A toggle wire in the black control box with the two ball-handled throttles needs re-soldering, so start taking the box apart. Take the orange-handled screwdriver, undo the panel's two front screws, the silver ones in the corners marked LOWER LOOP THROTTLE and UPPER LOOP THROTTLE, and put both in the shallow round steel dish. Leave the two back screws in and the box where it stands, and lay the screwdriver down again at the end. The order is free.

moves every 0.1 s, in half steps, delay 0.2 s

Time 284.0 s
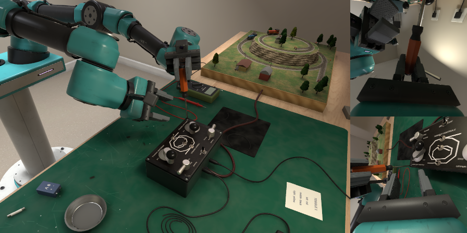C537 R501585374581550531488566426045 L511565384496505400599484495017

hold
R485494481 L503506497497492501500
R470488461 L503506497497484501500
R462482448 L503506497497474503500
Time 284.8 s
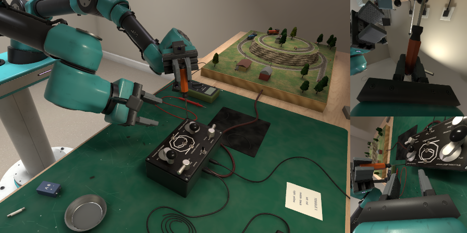C537 R492580362581550531488566426045 L512565384518501402597486518017

R481492473 L506506500494458506500
R492496487 L506506500493460508500
L508506502493460508500
L506506502496466507500
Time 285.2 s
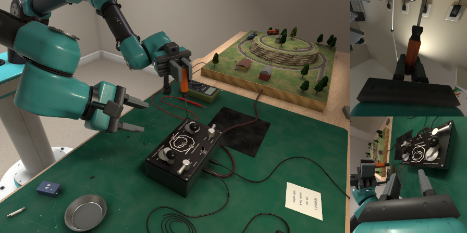C537 R487578355581550531488566426045 L513565384547497412588492547017

L504506501496474505500
L502506501497484503500
L501506498
L501506498499498502500
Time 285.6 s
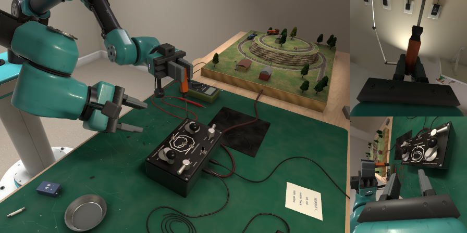C537 R487578354581550531488566426045 L514565385566496425575496566017

hold
hold
hold
L503506499499490504500
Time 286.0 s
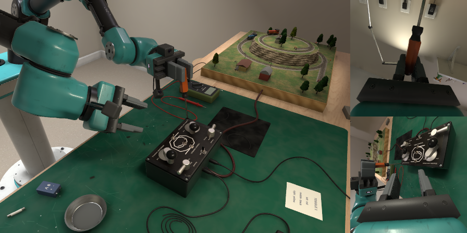C537 R487578354581550531488566426045 L514565385567497426574497567017

L506508502496480505500
L508508502494470505500
L507508504494462506500
R500500500 L507508504494458506500
